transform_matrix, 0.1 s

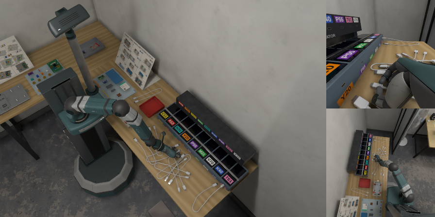R 584 413 -1, 8 67 -73, 99 -12 0, 1, tips 18 34 106, 18 58 108, 6 43 68. Base. Camera 1183 -140 1703, -46 34 -82, 63 78 -3
matrix: 0.088 0.993 0.082 0.584 0.729 -0.120 0.674 0.413 0.679 0.000 -0.734 -0.001; gripper: 0.001; thumb: 0.018 0.034 0.106; index: 0.018 0.058 0.108; middle: 0.006 0.043 0.068
base: 0.000 0.000 0.000

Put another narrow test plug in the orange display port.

matrix: 0.086 0.993 0.079 0.584 0.727 -0.117 0.676 0.413 0.681 -0.001 -0.732 0.010; gripper: 0.000; thumb: 0.018 0.037 0.105; index: 0.019 0.055 0.106; middle: 0.006 0.043 0.065
